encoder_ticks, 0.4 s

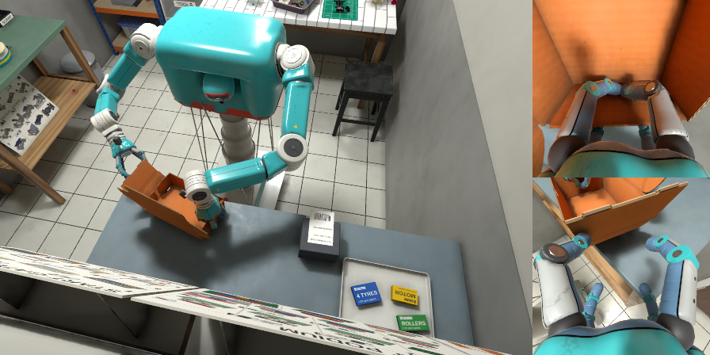R joints 10 46 -13 125 66 -52 118, 441 -202 852, 53 68 -50, 34 -71 -61, 90, tips 0 -55 122, 48 0 123, 0 48 123, -48 0 123. L joints 73 26 -61 73 71 -95 90, 527 110 809, -1 5 -100, -84 -54 -2, 10, tips 0 7 118, 8 0 120, 0 -16 121, -16 0 121. Torso joints 376. Base. Camera 903 414 1747, -52 -16 -84, -26 96 -2
2156,2576,1900,3470,2802,1453,3393,90,0,-55,122,48,0,123,0,48,123,-48,0,123,2873,2349,1349,2878,2855,970,3068,10,0,7,118,8,0,120,0,-16,121,-16,0,121,376,0,0,2048

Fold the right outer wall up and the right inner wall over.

2359,2567,1827,3317,3017,1356,3210,86,0,-50,123,48,0,123,0,49,123,-49,0,123,2868,2346,1343,2876,2848,978,3070,0,0,-16,98,-25,0,84,0,22,87,22,0,87,375,0,0,2048
